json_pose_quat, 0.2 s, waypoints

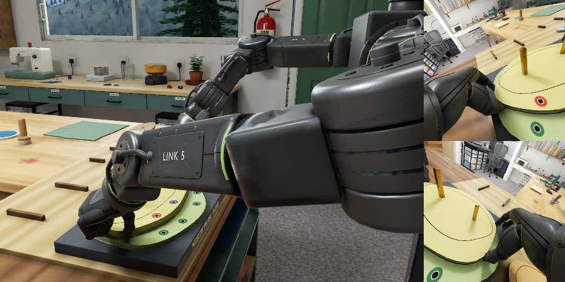R 505 75 58, -7 33 -94, 98 21 0, 38, tips 6 5 104, 13 75 105, 5 37 62, -8 34 56, -18 33 50. L 487 307 57, 3 -34 -94, -100 -3 -1, 16, tips 13 -20 104, 13 -60 106, 5 -36 62, -8 -34 55, -18 -33 50. Base. Camera 197 739 366, 27 -92 -30, -96 -29 1
{"right": {"position": [0.505, 0.075, 0.058], "rotation": [0.134, -0.621, -0.765, -0.107], "gripper": 0.038, "thumb": [0.006, 0.005, 0.104], "index": [0.013, 0.075, 0.105], "middle": [0.005, 0.037, 0.062], "ring": [-0.008, 0.034, 0.056], "little": [-0.018, 0.033, 0.050]}, "left": {"position": [0.487, 0.307, 0.057], "rotation": [0.115, 0.708, -0.685, 0.130], "gripper": 0.016, "thumb": [0.013, -0.020, 0.104], "index": [0.013, -0.060, 0.106], "middle": [0.005, -0.036, 0.062], "ring": [-0.008, -0.034, 0.055], "little": [-0.018, -0.033, 0.050]}, "base": [0.000, 0.000, 0.000]}

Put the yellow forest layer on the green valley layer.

{"right": {"position": [0.504, 0.078, 0.057], "rotation": [0.136, -0.617, -0.767, -0.111], "gripper": 0.041, "thumb": [0.021, 0.003, 0.105], "index": [0.017, 0.080, 0.106], "middle": [0.005, 0.037, 0.063], "ring": [-0.008, 0.034, 0.055], "little": [-0.018, 0.033, 0.051]}, "left": {"position": [0.489, 0.306, 0.057], "rotation": [0.118, 0.707, -0.685, 0.132], "gripper": 0.002, "thumb": [0.026, -0.029, 0.101], "index": [0.015, -0.053, 0.104], "little": [-0.018, -0.033, 0.049]}}
